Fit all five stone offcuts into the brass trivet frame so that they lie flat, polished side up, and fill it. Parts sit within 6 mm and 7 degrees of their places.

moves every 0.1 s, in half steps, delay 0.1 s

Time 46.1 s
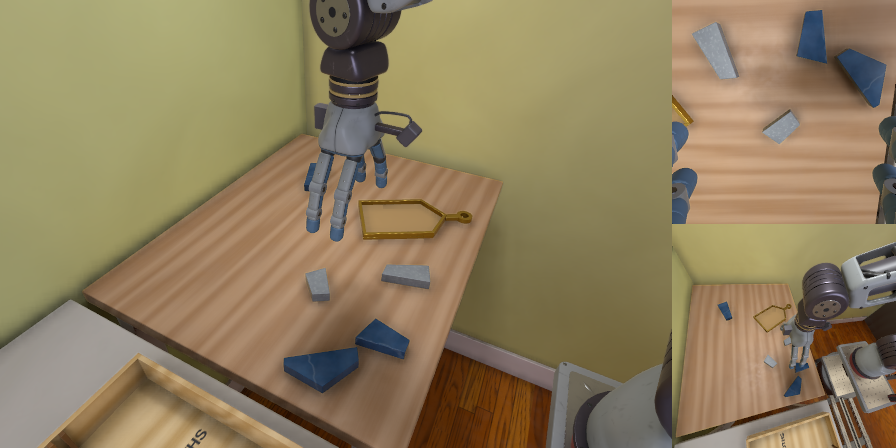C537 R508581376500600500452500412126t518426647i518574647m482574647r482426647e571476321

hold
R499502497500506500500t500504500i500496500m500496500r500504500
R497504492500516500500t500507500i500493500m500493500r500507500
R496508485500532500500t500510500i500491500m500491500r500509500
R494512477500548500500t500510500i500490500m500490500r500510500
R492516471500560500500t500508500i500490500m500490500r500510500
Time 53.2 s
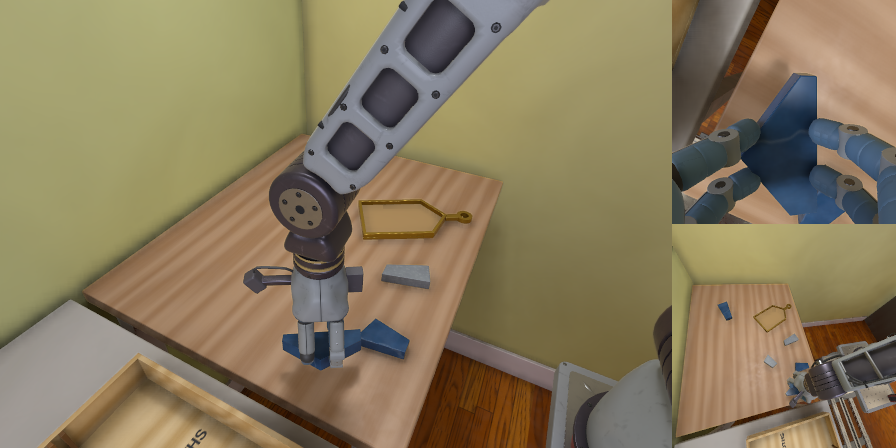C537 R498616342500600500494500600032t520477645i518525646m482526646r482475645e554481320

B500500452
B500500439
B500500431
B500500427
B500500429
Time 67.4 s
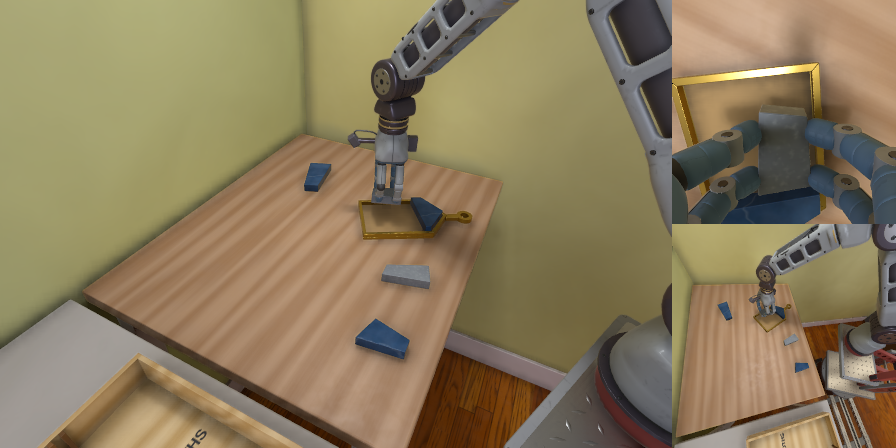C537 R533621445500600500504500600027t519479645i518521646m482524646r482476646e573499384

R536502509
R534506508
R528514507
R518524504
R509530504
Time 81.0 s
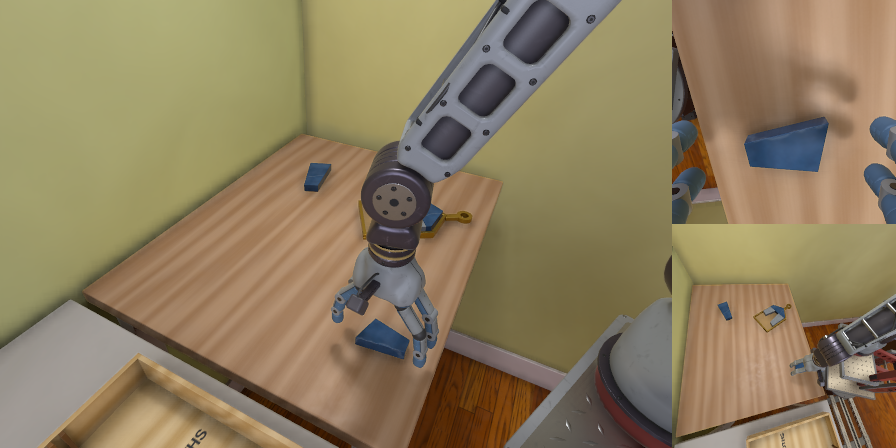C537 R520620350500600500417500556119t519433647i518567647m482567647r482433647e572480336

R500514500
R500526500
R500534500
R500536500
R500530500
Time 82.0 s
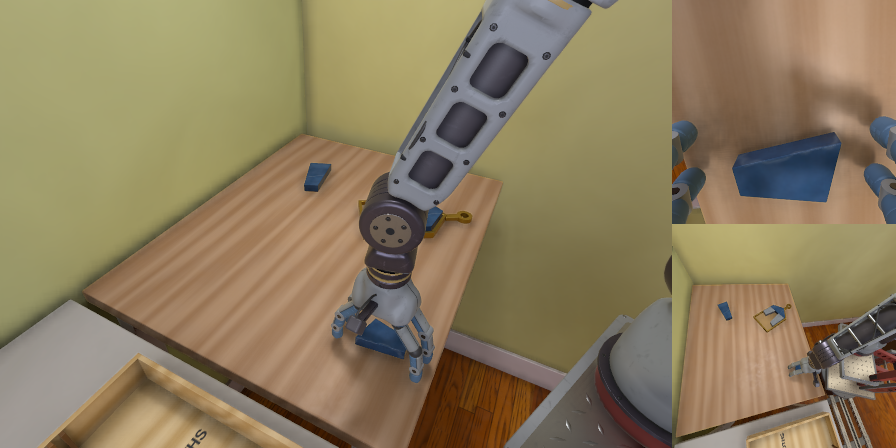C537 R520630351500600500417501556119t519433647i518567647m482567647r482433647e563485338

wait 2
Rt500491497i500508498m500491501r500509501
Rt500485494i500516494m500483503r500517503
Rt500482491i500516493m500483503r500517503
Rt500486493i500516492m500483502r500517502
Rt500491495i500514492m500483501r500517501
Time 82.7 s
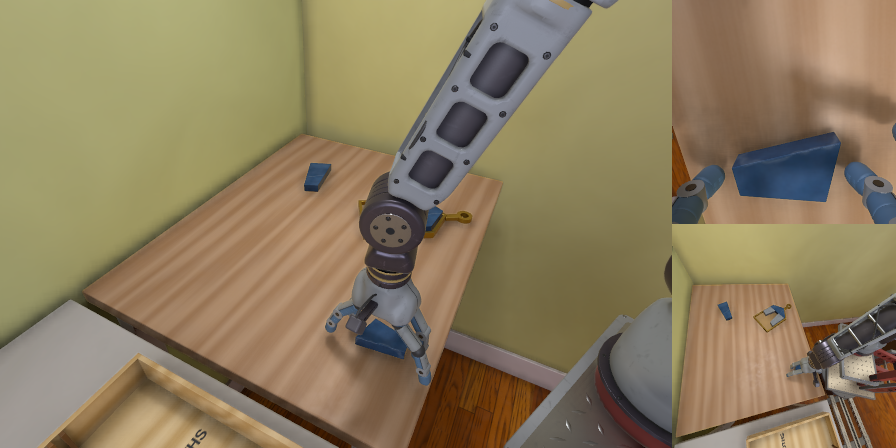C537 R520630351500600500417500556126t519414638i518585640m482549650r482451650e563485338

Rt500495497i500511494m500483500r500517500
Rt500496498i500508495m500483499r500517499
Ri500507496m500483499r500517499
Rt500497499i500506496
Rt500497498i500506495
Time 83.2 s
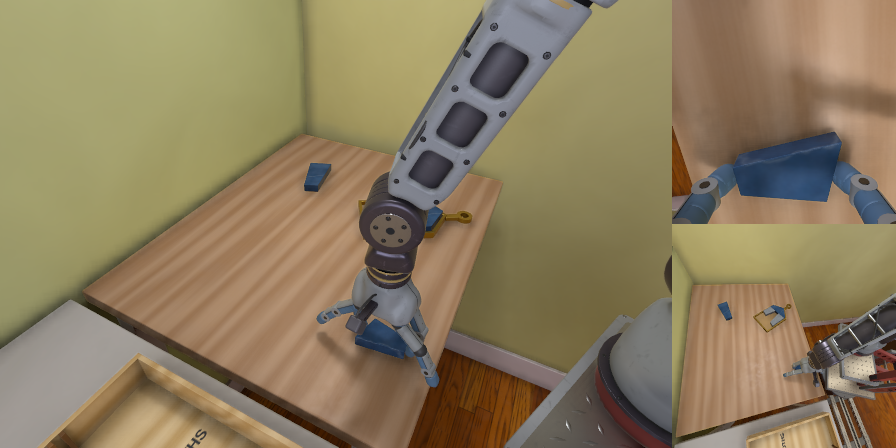C537 R520630351500600500417500556126t519407635i518600631m482542650r482458650e563485338

Rt500496498
Rt500496498
R500498500t500497497
R500486500
R501468503
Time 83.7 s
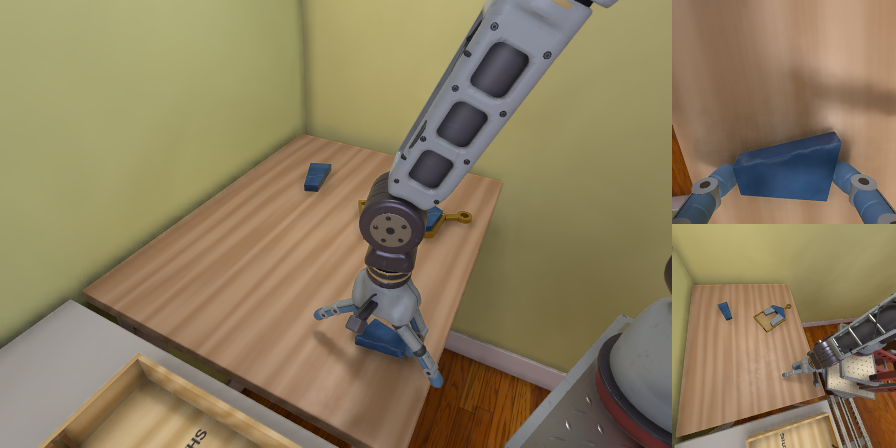C537 R520630351500600500417500556126t519402632i518604628m482542651r482458650e563484338

R504444520500496500500
R507432544500490500500
R515450577500484500500
R519478601500478500500
R520496615500476500500
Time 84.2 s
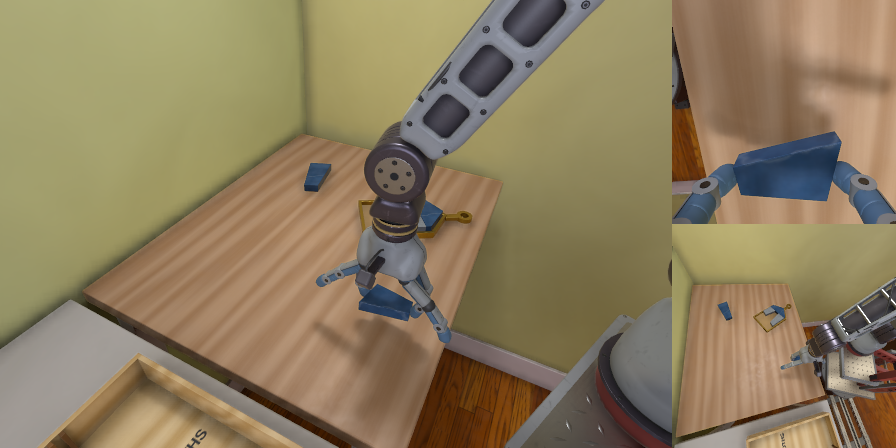C537 R523618365500600499412500547126t519401631i518604628m482542651r482458650e575480342

R521500618502476501500
R521502618503476499500
R522500616503474499500
R520500615503474499500
R520500615503476499500
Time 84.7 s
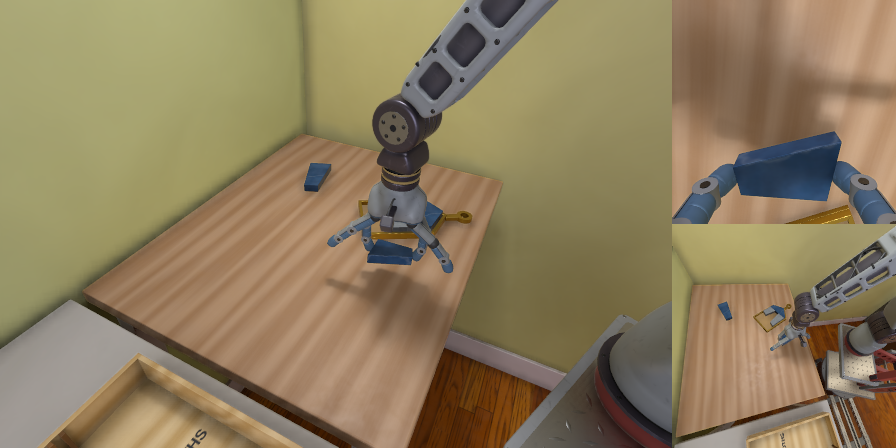C537 R529618395500600499403500526126t519401631i518604628m482542651r482458650e575483356

R520502615501476498500
R520500615500476500500
R520504611502476501500
R519508601502478501500
R513510576503484499500
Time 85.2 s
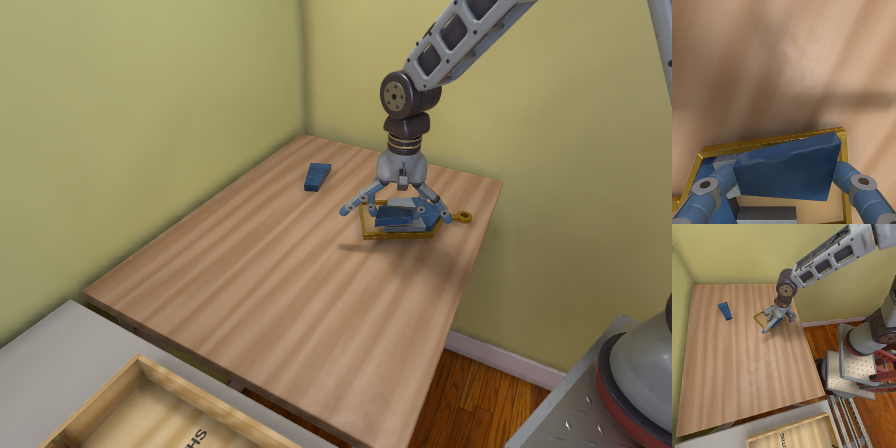C537 R534619423500600499400500505126t519401631i518604628m482542651r482458650e575489371

R509508549503490499500
R504502522
R501500507500498500500
hold
hold
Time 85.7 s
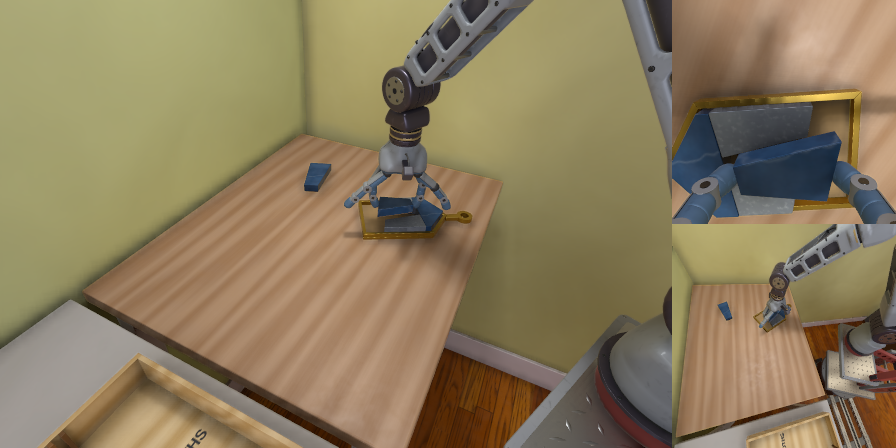C537 R535620430500600499400500500126t519401631i518604628m482542651r482458650e575492375

hold
R498502504
R497504510
R494510517
R493514519502502501500
R496522513
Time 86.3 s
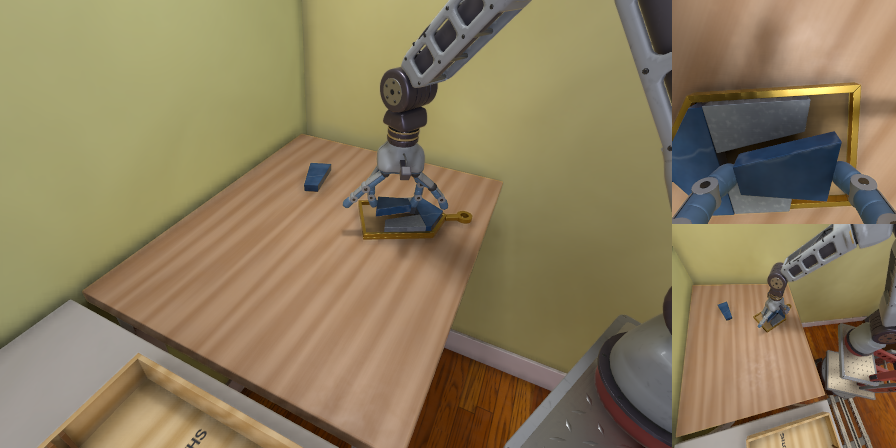C537 R534621432500600500400500500126t519401631i518604628m482542651r482458650e574493377

R499526506
R502528501
R503524499
R500516500
R500510500
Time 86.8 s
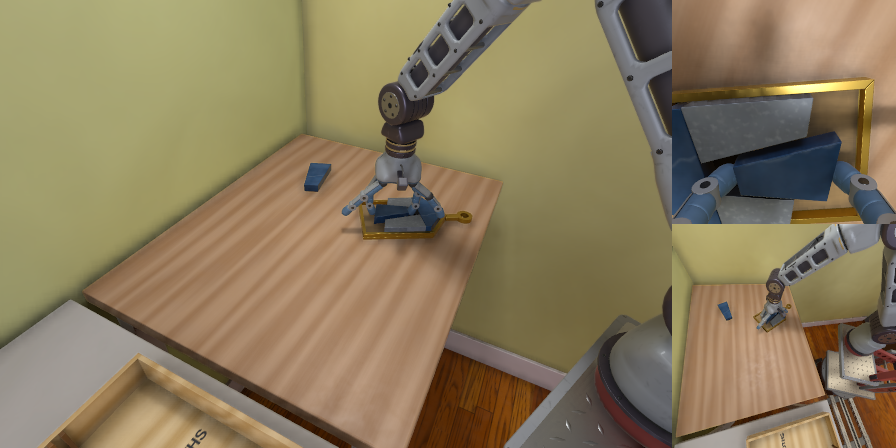C537 R534628433500600500400500501126t519401631i518604628m482542651r482458650e572497381

hold
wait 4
Rm500506500r500494500
Rm500509500r500491500
Rm500511499r500489499
R500502500m500505498r500495498
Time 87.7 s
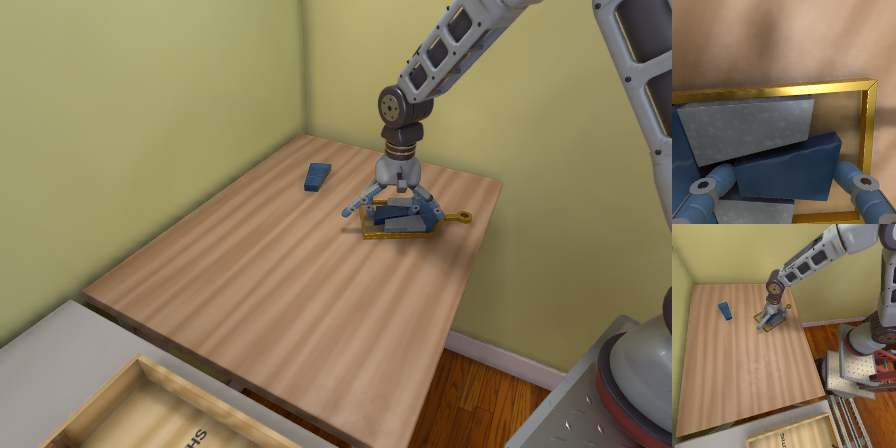C537 R534628433500600500400500501126t519401631i518604628m482548651r482452651e572497381

Rm500500498r500500498
Rm500499498
Rm500498498r500502498
Rm500498498r500502498
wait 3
R496478500t500513509i500475516m500520500r500480500
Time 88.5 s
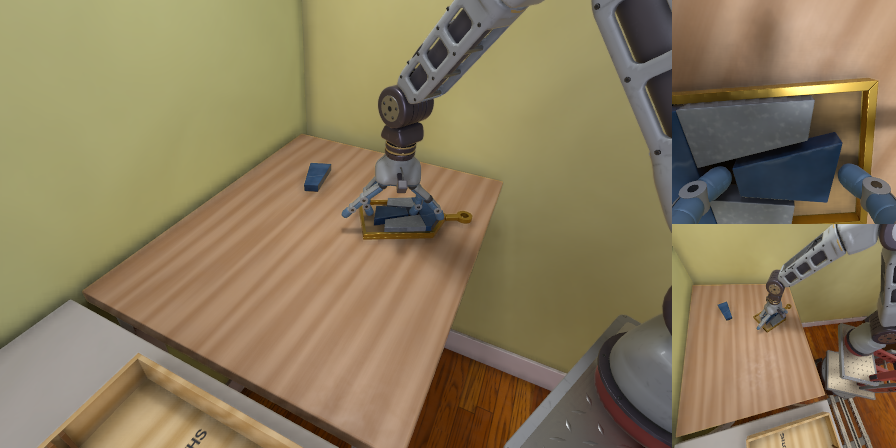C537 R534629433500600500400500501126t519401631i518604628m482548647r482452647e572497381

R488458505500496500500t500528516i500467519m500523500r500477500
R468446524499478502500t500523513i500474514m500520499r500480499
R446454549500458504500i500488506
R433472567502444505500
R430492577504436506500
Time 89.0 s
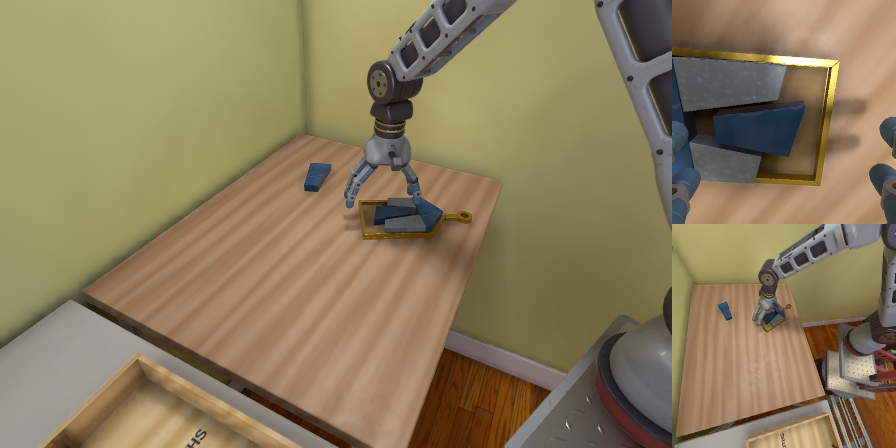C537 R525618442497600500403497476126t519427646i518573646m482572647r482428647e570498381

R428506580504432506500
R428506580504432506500
R427506580505432507500
R427506580507432508500
R428506580507432508500
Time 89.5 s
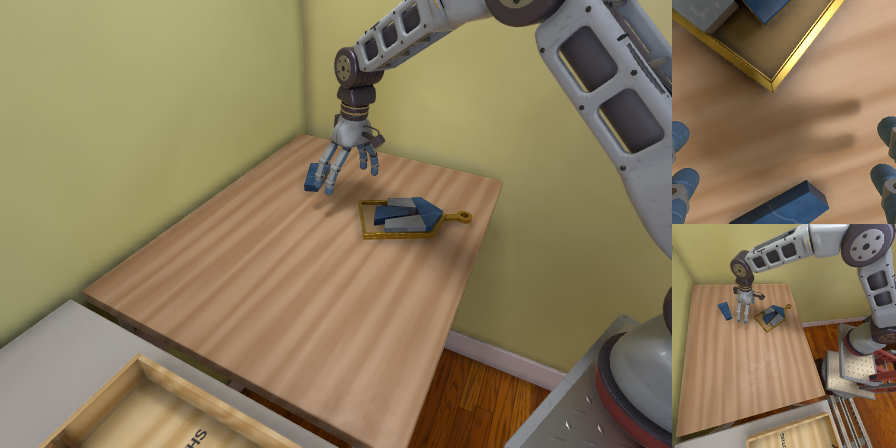C537 R506619463491600500434495425126t519427646i518573647m482572646r482428647e561515394

R428504580509432509500
R431504580510434507500
R435504572510438507500
R448504559508452506500
R464502540506468505500
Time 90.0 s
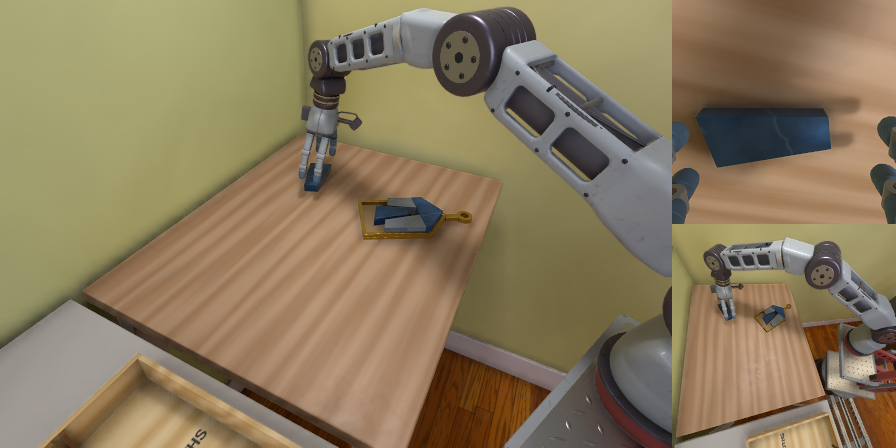C537 R489620481486599500484498401126t519427646i518573647m482572646r482428647e553542406

R480500521505484503500
hold
hold
R500498500500500500500
hold
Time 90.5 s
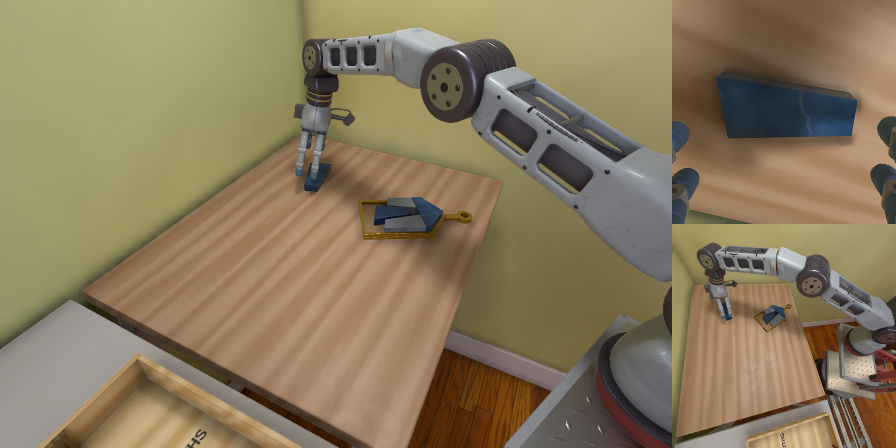C537 R487620484485599501491500400126t519427646i518573647m482572646r482428647e551548407

hold
hold
R500506500
R500514500
R500526500
R498532499
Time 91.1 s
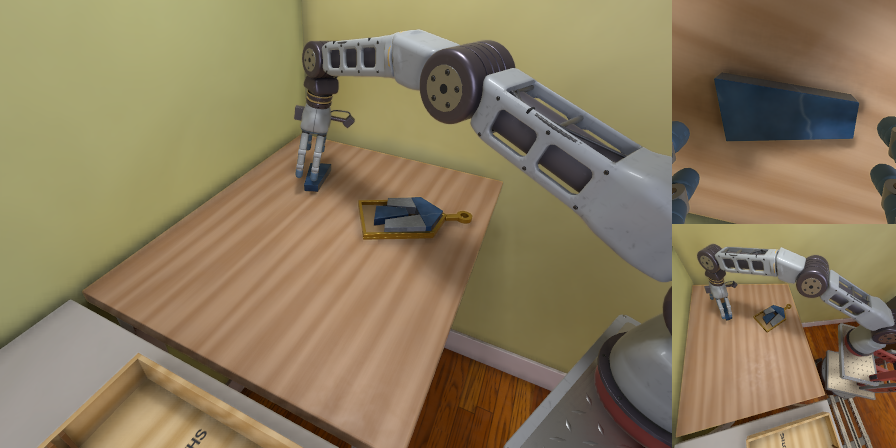C537 R487623484485599501491500400126t519427646i518573647m482572646r482428647e551549407

R498532499
R498528499
R500522500
R501514498
R501506498
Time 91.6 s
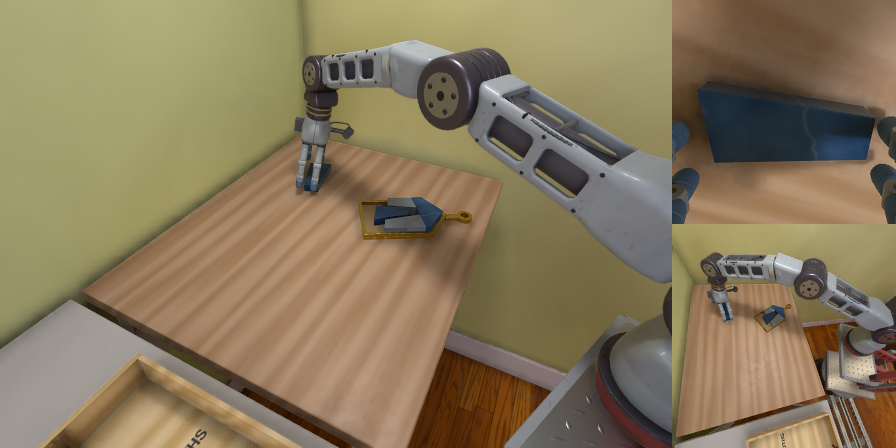C537 R487629484485599501491500400126t519427646i518573647m482572646r482428647e551551408

hold
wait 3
Rt500504501i500497500m500496500r500504500
Rt500508501i500494500m500493500r500507500
Rt500510500i500491499m500490500r500510500
Rt500510500i500490500m500490500r500510500
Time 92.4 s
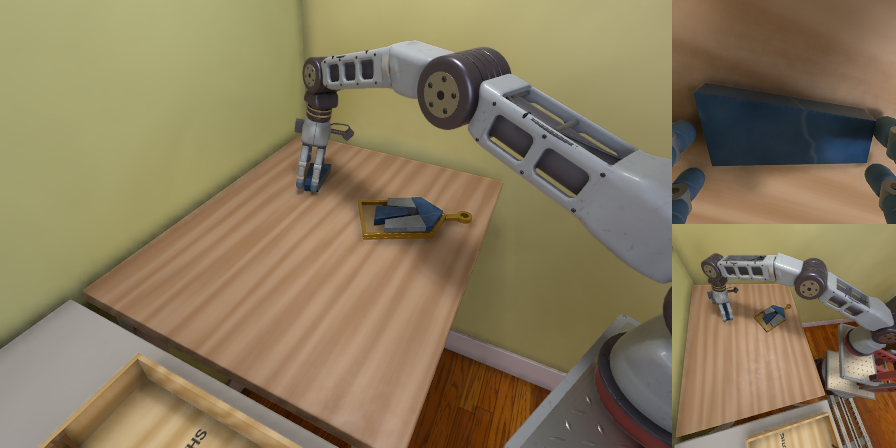C537 R487630483485599501491500400115t519435647i518566647m482564647r482436647e551551408

Rt500508500i500502500m500490500r500510500
Rt500495500m500489500r500510500
Rm500489500r500511500
Rm500489500r500511500
Rm500489500r500512500
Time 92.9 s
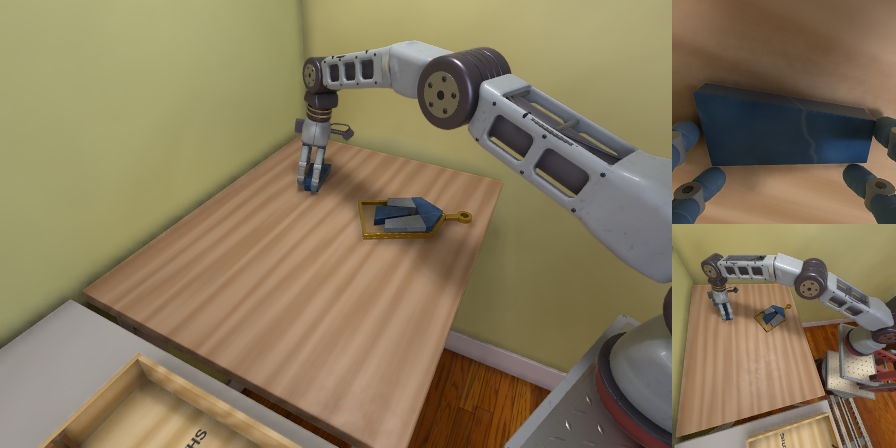C537 R487630484485599501491500400120t519433647i518569647m482548647r482452647e551551408

Rm500489500r500512500
Rm500488500r500512500
Rt500501500m500493500r500507500
Rt500520501i500480503m500485497r500515497
Rt500508500i500499500m500499500r500501500
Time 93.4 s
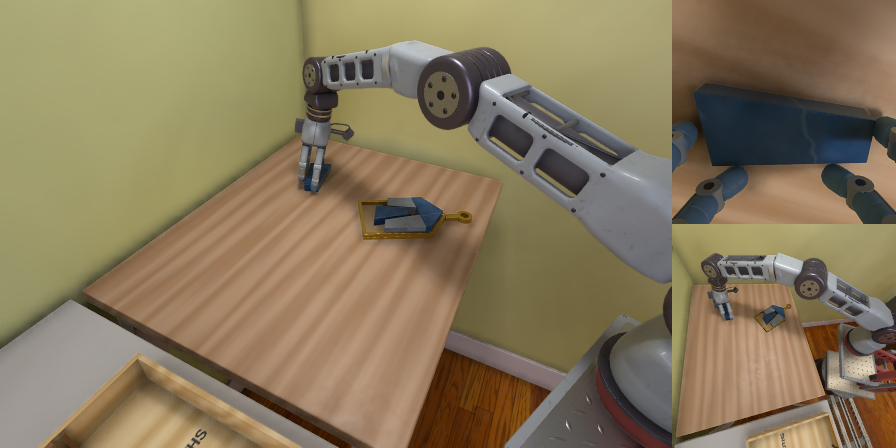C537 R487630484485599501491500400111t519438647i518565648m482532646r482468646e551551408

Rt500505499i500503499m500499500r500501500
Rt500513500i500485502m500489498r500511498
Rt500525500i500462503m500471491r500529491
Rt500536497i500443497m500460482r500539482
R499492502m500472486r500528486
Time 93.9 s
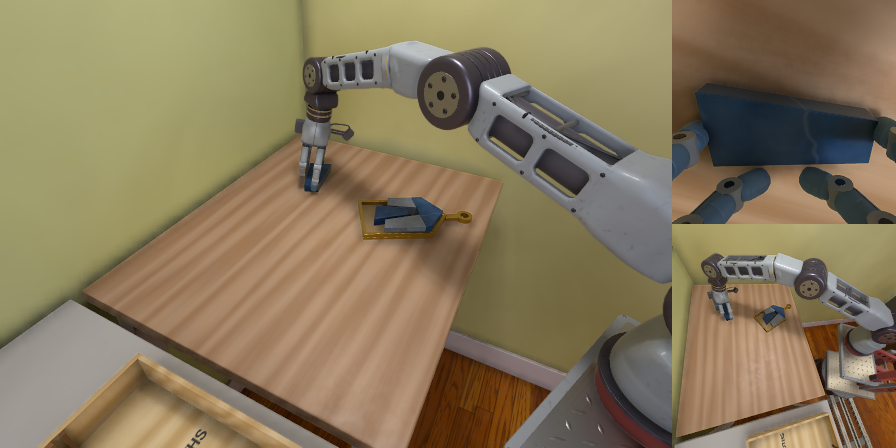C537 R487630484485599501491500400107t519443646i518566647m482506638r482494638e551551408

R499478502t500540495i500440493m500481491r500519491
R504456493i500442494m500482492
R511436479500498500500
R520436456500496500500
R532458431500494500500
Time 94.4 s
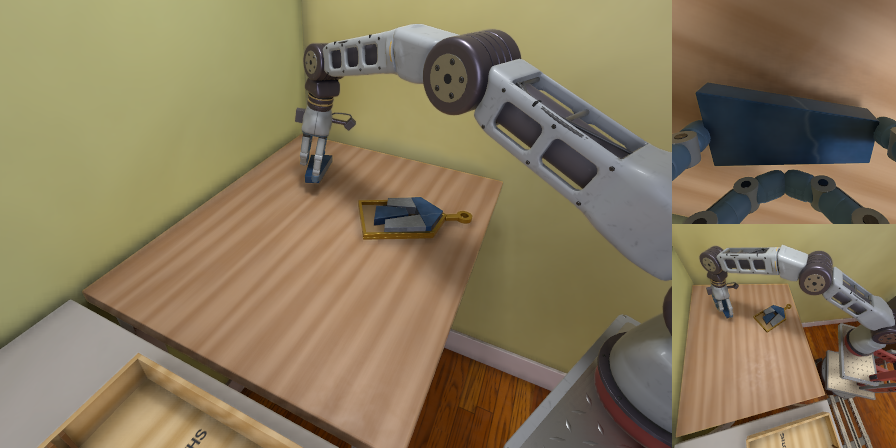C537 R488619480484599501492500400107t519444646i518567646m482505640r482495640e553538404

R542480411500492500500m500481489r500519489
R547494403501492498500
R548498399499492497500
R548500399499492497500
R547504403498492499500
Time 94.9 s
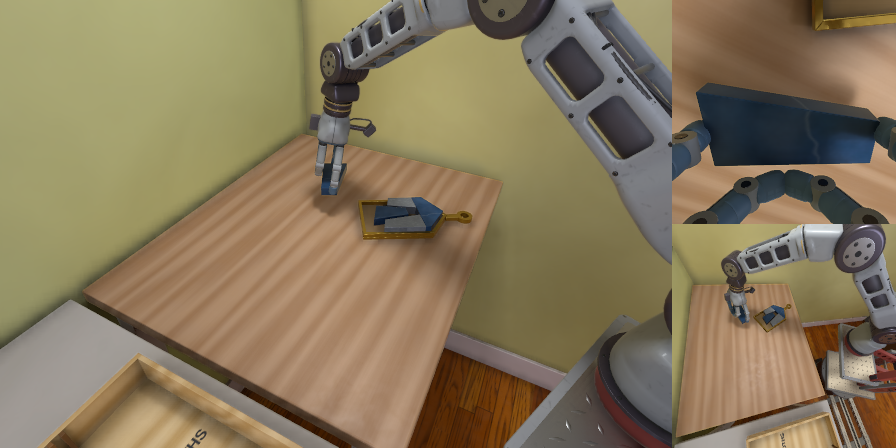C537 R498617458484599501498501400107t519444646i518567646m482505640r482495640e559515392

R544512408498492499500
R537516422499494497500
R528514445499496497500
R516510468
R507506486
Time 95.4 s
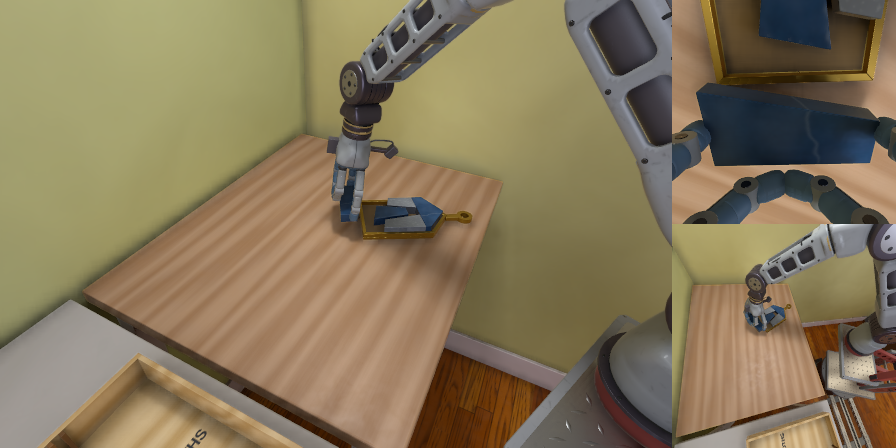C537 R508620438485599500503501400107t519445646i518567646m482505640r482495640e564501381

R500500496
hold
hold
hold
R505502503
R510504503
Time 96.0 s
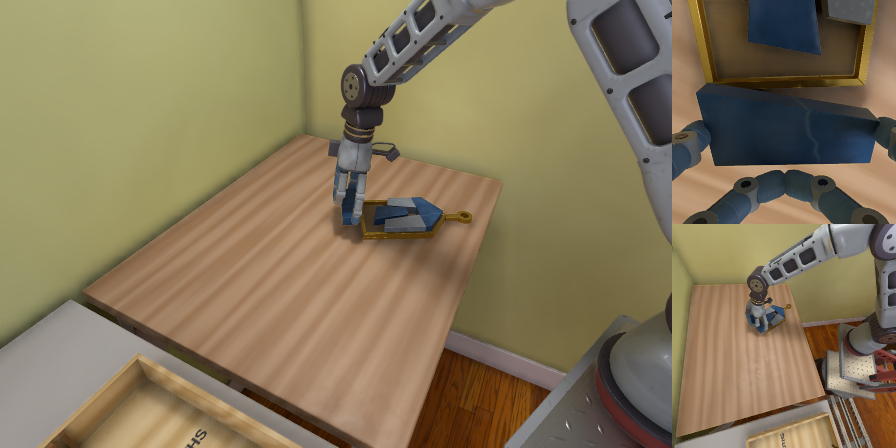C537 R508621437485599500504500400107t519445646i518567646m482505640r482495640e565501381

R517508502
R520510501502500501500
R523510503
R523510503
R523506503
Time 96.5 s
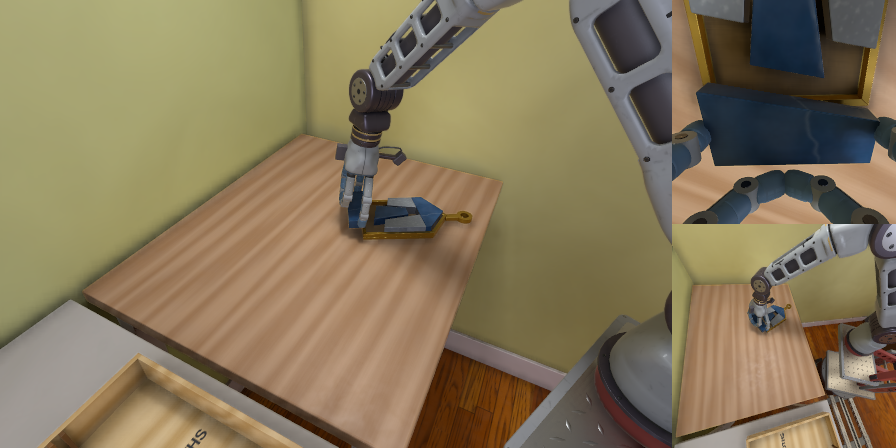C537 R513624438485599500504501400107t519444646i518567646m482505640r482495640e567500382

R524504501
R524500501
R526500502
R526498502
R524500501
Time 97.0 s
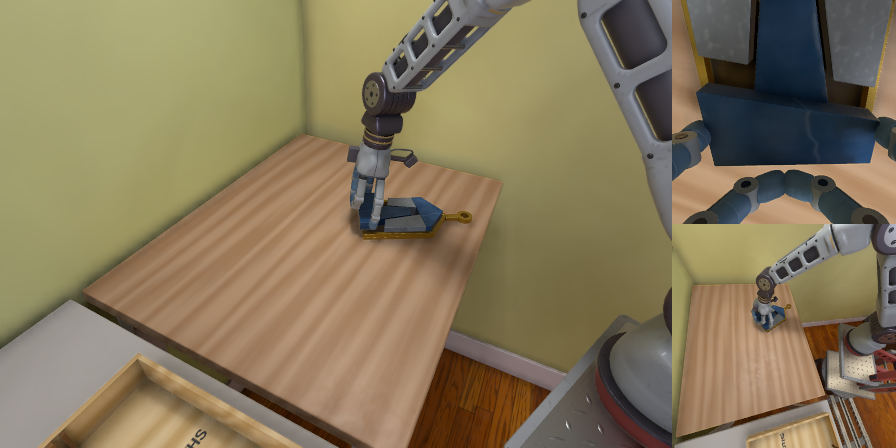C537 R519625438485599500504501400107t519445646i518567646m482505640r482495640e570499382

R515508501
R506514501
R502514501
R500508500
R500504500
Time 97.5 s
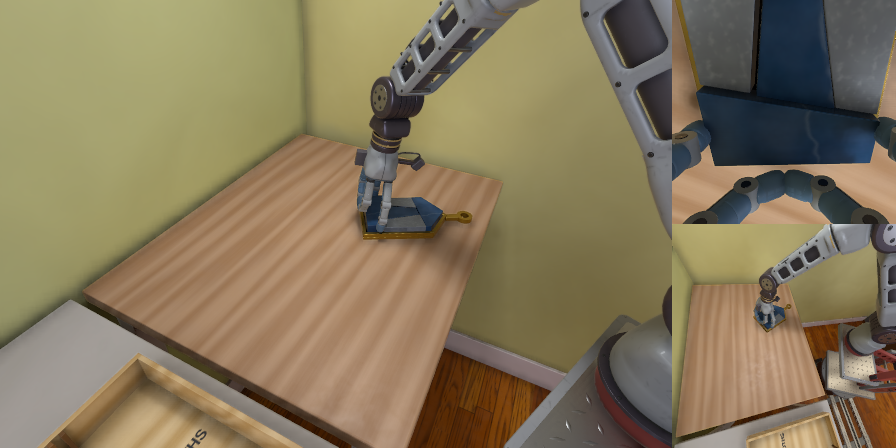C537 R522627439485599500504501400107t519444646i518567646m482505640r482495640e570500383

hold
hold
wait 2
R500500500t500520500i501469502m500490495r500510495
Rt500499500i500500501m500499500r500501500
Ri500501500m500501500r500499500
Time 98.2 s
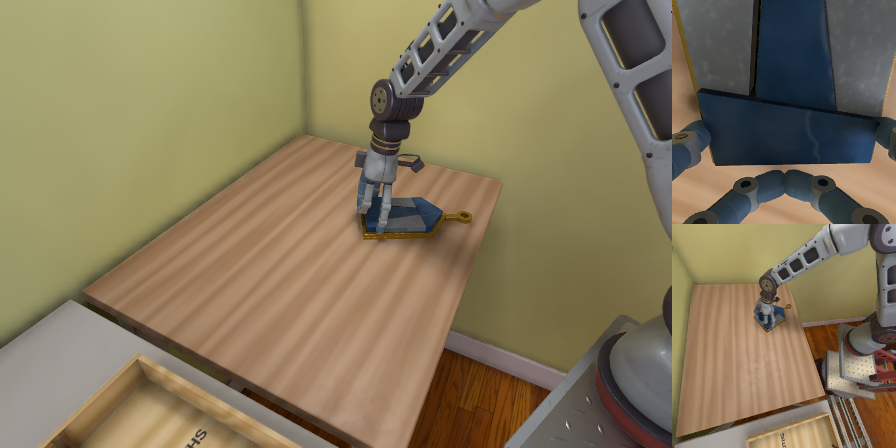C537 R521628439485599500504501400107t519444646i518568646m482505640r482495640e570500384

hold
Rt500499500i500499500m500500499r500500499
Ri500500501m500501500r500499500
Rt500496500i500504501m500505501r500495501
Rt500496500i500505501m500516504r500483504
Rt499495500i500503500m500525505r500475505
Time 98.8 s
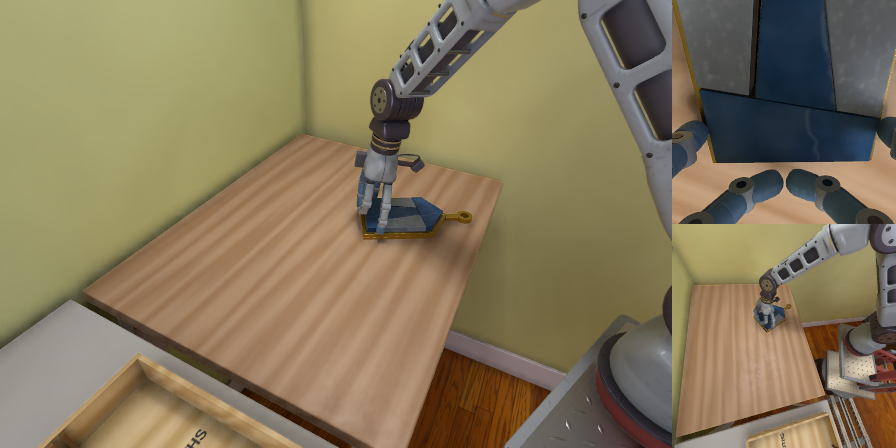C537 R521628439485599500504501400119t519439646i518574646m482513642r482487642e570500384

Rt499494500m500530504r500470504
Rt499493500i500499500m500529502r500471502
Rt500493501m500527501r500473501
Rt500494501m500525500r500475500
Rt500496500m500522500r500479500
